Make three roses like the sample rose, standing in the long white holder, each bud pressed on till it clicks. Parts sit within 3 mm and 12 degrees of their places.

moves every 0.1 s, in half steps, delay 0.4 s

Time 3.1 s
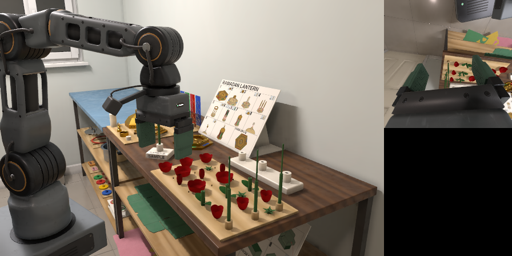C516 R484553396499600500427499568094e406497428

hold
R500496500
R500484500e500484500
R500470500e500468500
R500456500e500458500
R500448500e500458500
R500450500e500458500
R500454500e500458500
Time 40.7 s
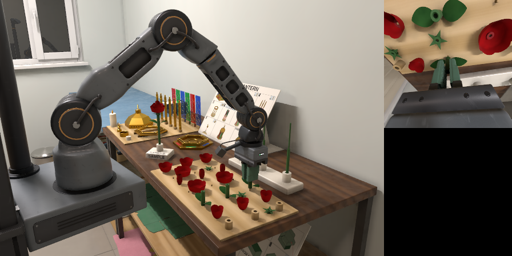C516 R542604471500600500452500588011e484494454

R548408512500498500500
R548406512500496500500
R548408512
R548408512500498500500
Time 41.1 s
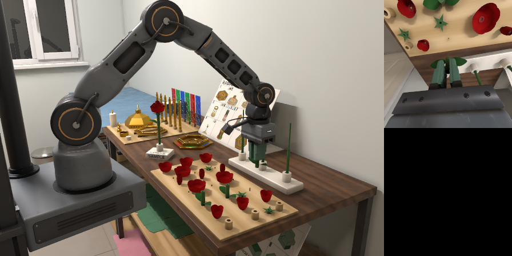C516 R549585473500600500452500587011e480489452

R548412510500498500500
R552428512500498500500
R556448512500498500500
R548472512
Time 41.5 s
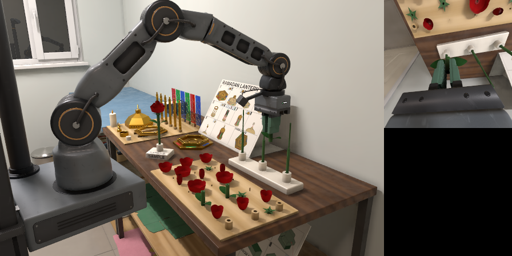C516 R559565476500600500450500586011e481490452

R532492507
R516500505
hold
hold
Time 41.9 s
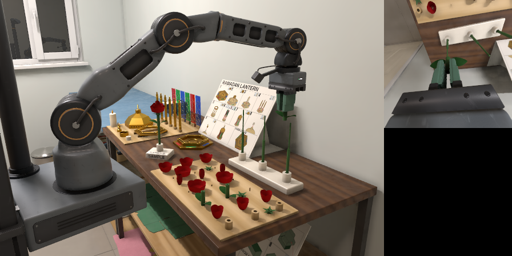C516 R570553478500600500448500586011e488499454

R500502500
R500502500
R500510500
R502518500
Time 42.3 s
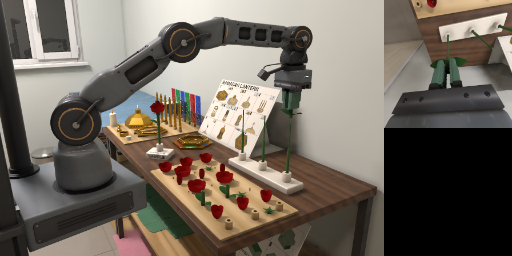C516 R572553478500600500448500586011e490502455

R502524500
R500526500
R500530500
R500538500
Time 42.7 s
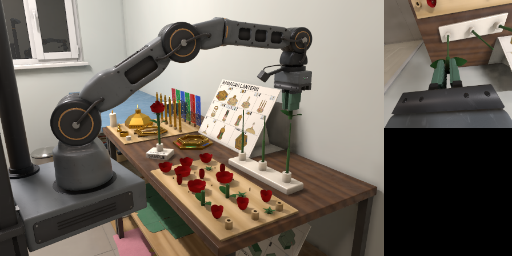C516 R572555478500600500448500586011e491502455

R502550500
R500556500
R500560500
R500556500
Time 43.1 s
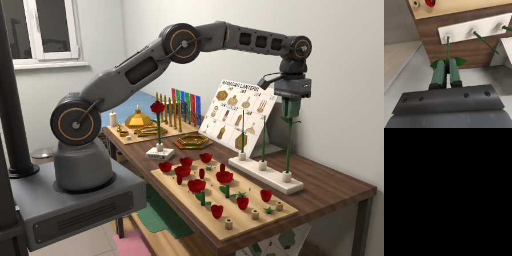C516 R572561478500600500448500586011e491503455

R500544500
R500532500
R500516500
hold
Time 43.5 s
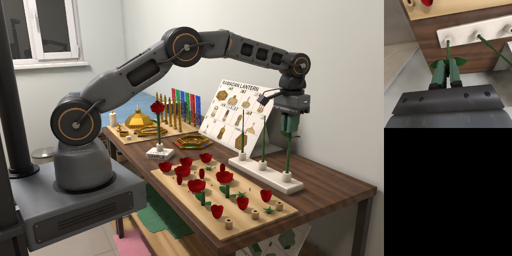C516 R572573478500600500448500586011e493505455

hold
R500500500500500500511
hold
hold
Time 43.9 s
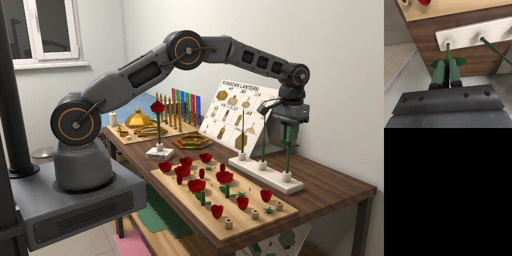C516 R572578478500600500448500586011e493507455

hold
hold
hold
R500488500
R498476500
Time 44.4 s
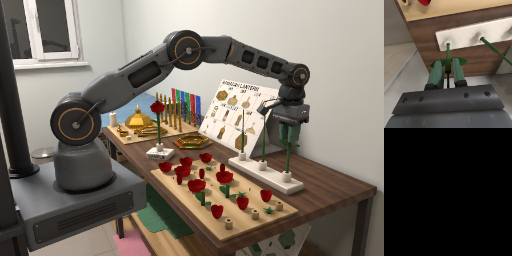C516 R572578478500600500448500586022e493507455

R494466498
R486466495
R466482489
R445506480500500500503
R429530473498502500500
R421544471
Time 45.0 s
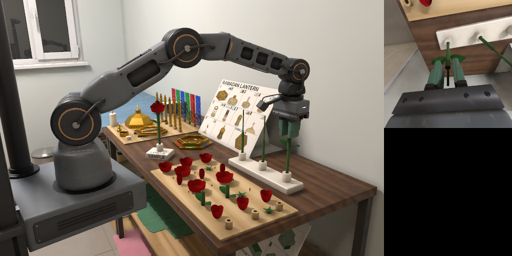C516 R571573478500600500448500586022e491503455

R417550471500502502500
R415550471
R415550471500502500500
R415552471500502500500
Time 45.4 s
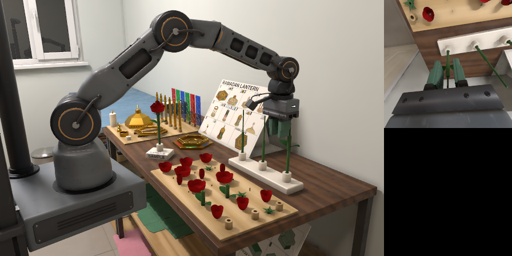C516 R559575474500600500449501586025e482491452

R415552471500502500500
R419552471500502502500
R431552475500502502500
R447550480
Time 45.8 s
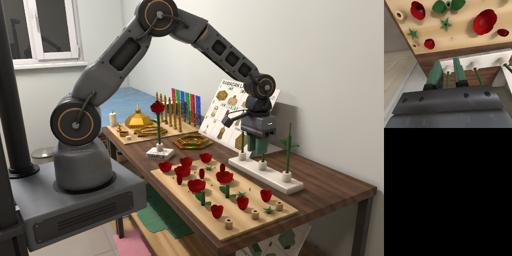C516 R541586468501600500450500587025e475484449

R468542489500502500500
R488530496
R498514500
R500504500
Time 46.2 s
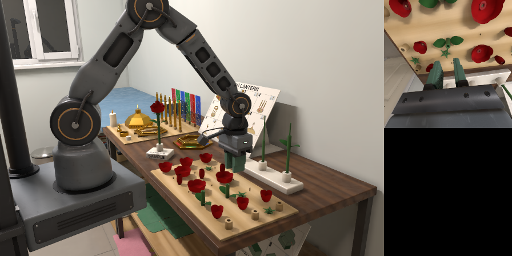C516 R525597462500600500452500587025e473482448

hold
hold
R502514500
R502526500
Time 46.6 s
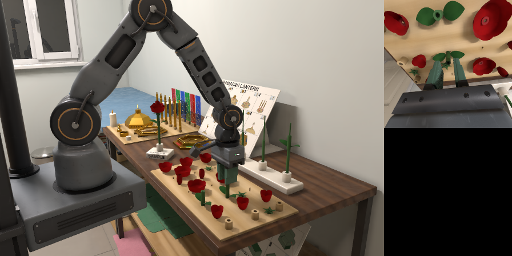C516 R522602461500600500452500588025e474483449

R500532500
R500530500
R500518500
hold
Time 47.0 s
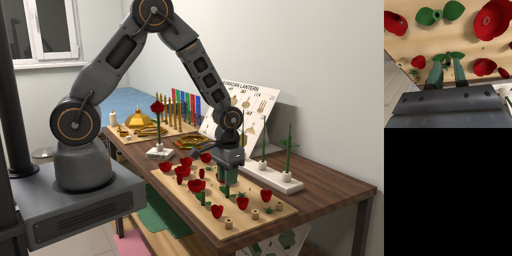C516 R522605461500600500452500588025e476485449

hold
R500500500500500500475
hold
hold
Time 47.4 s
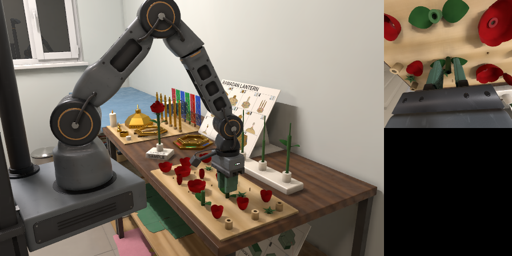C516 R522609461500600500452500588025e479487450

hold
hold
hold
hold
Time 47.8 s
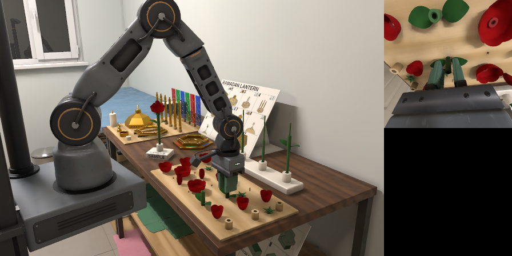C516 R522609461500600500452500588012e479487450

hold
R500486500
R502472502
R506462508
R515456519
R529446533500498502500
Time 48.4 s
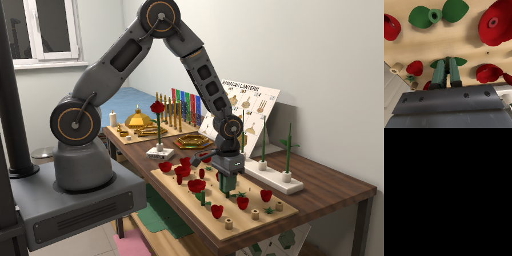C516 R522609461500600500452500588011e478487449

R540434548
R546424556500498500500
R548420558
R550420558500498500500
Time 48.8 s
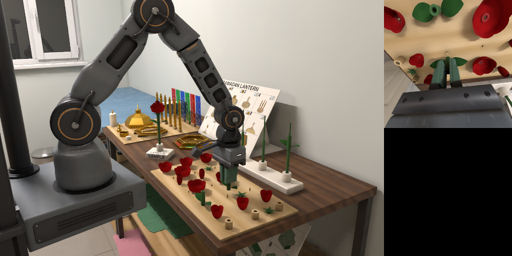C516 R525600464500600500452500588011e474483450

R552420560
R552420560500498500500
R550420558
R550422558500498500500
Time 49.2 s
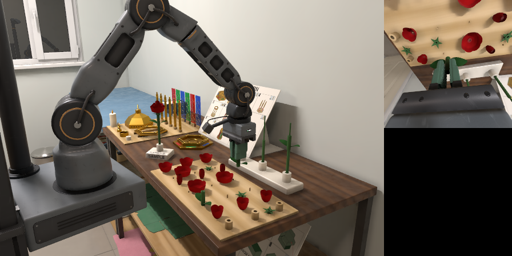C516 R535584475500600500451500587011e472482453

R552424560500496500500
R550434558
R546446554
R536468541
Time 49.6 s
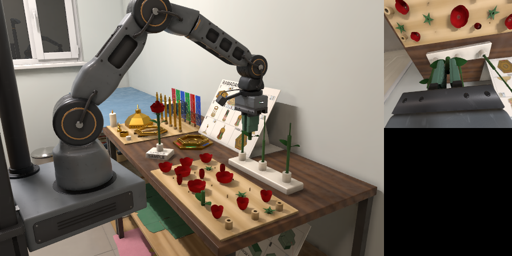C516 R546567488500600500450500586011e474486457

R525490529
R513500515
hold
hold
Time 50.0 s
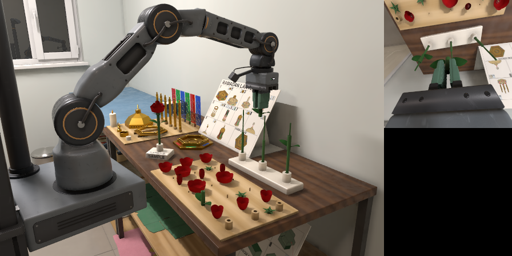C516 R556554500500600499448500586011e481494463

hold
R502510498
R502518498
R500524500502498500500
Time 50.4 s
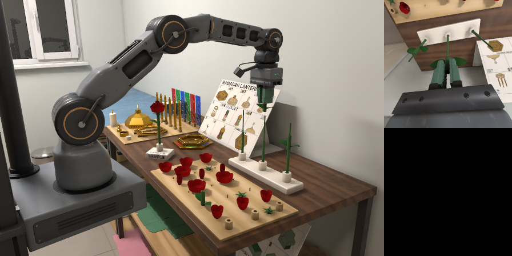C516 R558553502500600499448500586011e483497464

R500526500
R500532500
R500540500
R500550500
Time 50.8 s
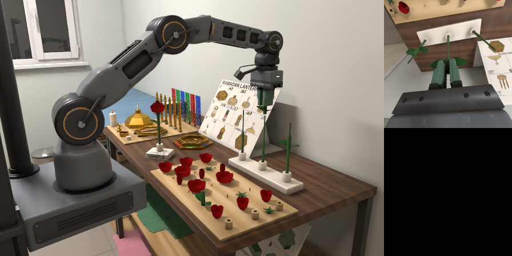C516 R558556502500600500448500585011e483497464

R500556500
R500558500
R500556500
R500544500
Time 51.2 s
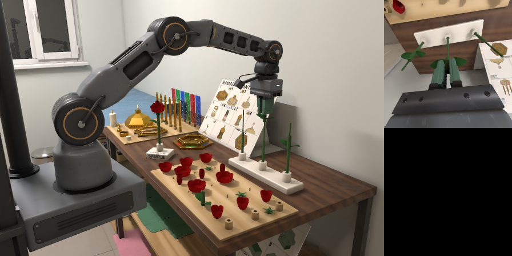C516 R558565502500600500448500585011e484499465

R502530500
R500516500
hold
hold
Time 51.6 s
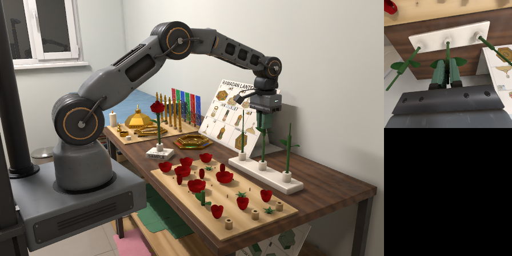C516 R558576502500600500448500585011e486501466

R500500500500500500511
hold
hold
hold
hold
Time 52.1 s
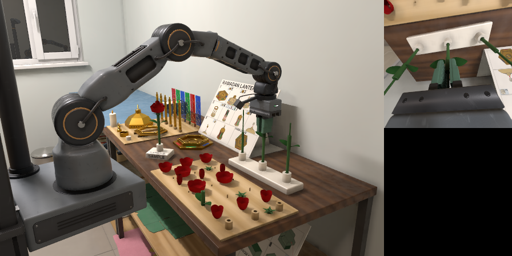C516 R558578502500600500448500585011e486502466

hold
hold
hold
R500488500
R498474500
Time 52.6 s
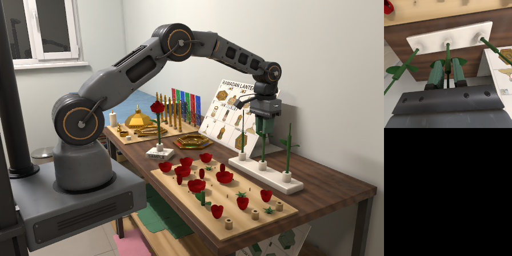C516 R558578502500600500448500585022e486502466

R490464492
R481466481500502500503
R461484462
R442508446
R431528433
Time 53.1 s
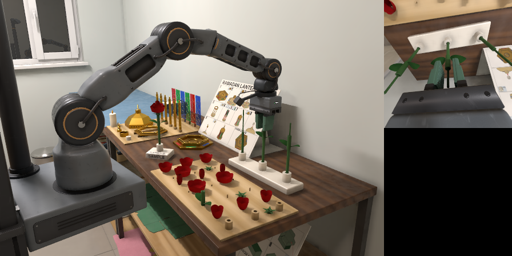C516 R557574502500600500448500585022e485500465

R429536429500502500500
R427540429
R425542429498502500500
R425542431498502502500
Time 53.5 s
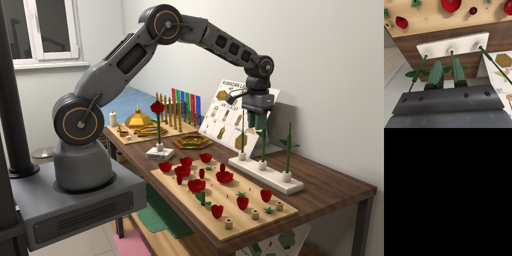C516 R546574491500600501448500586025e477488459

R427540431500502502500
R427540429
R427540429498502500500
R427540429498502500500
